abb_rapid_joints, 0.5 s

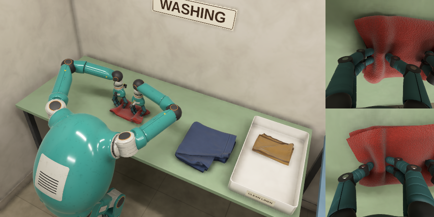R joints 117 49 -70 101 94 -91 -12, 498 -37 26, 0 4 -100, 0 100 4, 26, tips 0 -22 146, 12 21 147, -12 21 147. L joints 132 62 -93 106 -75 76 -21, 501 103 26, 0 -5 -100, -1 -100 5, 25, tips 0 21 146, 12 -21 146, -12 -21 146. Torso joints 318. Base. Camera -667 -827 1297, 67 35 -66, 49 -87 3
T_ROB_R: MoveAbsJ [117.3,49.0,-70.2,100.9,94.1,-91.3,-11.6], vmax, fine, tool0;
T_ROB_R: g_MoveTo 26.3;
T_ROB_R: Set_thumb [0.0,-22.4,145.7];
T_ROB_R: Set_index [11.5,20.9,146.7];
T_ROB_R: Set_middle [-11.5,21.1,146.8];
T_ROB_L: MoveAbsJ [131.5,61.9,-92.5,106.0,-74.9,76.2,-20.8], vmax, fine, tool0;
T_ROB_L: g_MoveTo 25.2;
T_ROB_L: Set_thumb [0.0,21.4,145.6];
T_ROB_L: Set_index [11.5,-20.9,146.3];
T_ROB_L: Set_middle [-11.5,-21.0,146.3];
Set_torso [317.9];
Set_base [0.0,0.0,0.0];

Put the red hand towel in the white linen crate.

T_ROB_R: MoveAbsJ [116.6,49.2,-69.8,100.9,94.2,-90.4,-11.9], vmax, fine, tool0;
T_ROB_R: g_MoveTo 5.5;
T_ROB_R: Set_thumb [0.0,-20.4,145.9];
T_ROB_R: Set_index [11.5,10.3,146.2];
T_ROB_R: Set_middle [-11.5,10.1,146.6];
T_ROB_L: MoveAbsJ [130.7,62.5,-92.1,106.4,-74.9,74.8,-21.1], vmax, fine, tool0;
T_ROB_L: g_MoveTo 2.4;
T_ROB_L: Set_thumb [0.0,14.0,145.1];
T_ROB_L: Set_index [11.5,-13.7,146.5];
T_ROB_L: Set_middle [-11.5,-13.7,146.6];
Set_base [0.0,-0.1,0.0];
